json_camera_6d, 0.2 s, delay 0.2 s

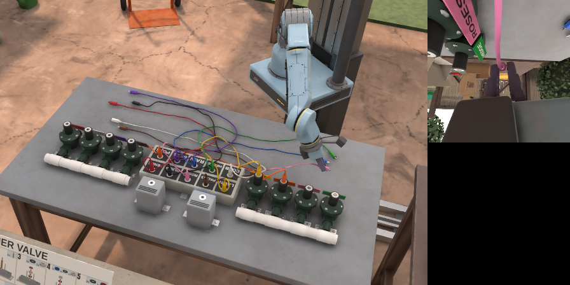R 354 78 1594, 45 76 47, 11 -57 82, 13. Base. Camera 1268, 3 -72 -69
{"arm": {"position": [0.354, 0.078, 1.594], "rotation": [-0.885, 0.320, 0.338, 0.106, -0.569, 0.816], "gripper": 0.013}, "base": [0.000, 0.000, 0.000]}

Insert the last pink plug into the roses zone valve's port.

{"arm": {"position": [0.342, 0.042, 1.559], "rotation": [-0.967, 0.250, 0.048, -0.093, -0.521, 0.849], "gripper": 0.000}, "base": [0.000, 0.000, 0.000]}
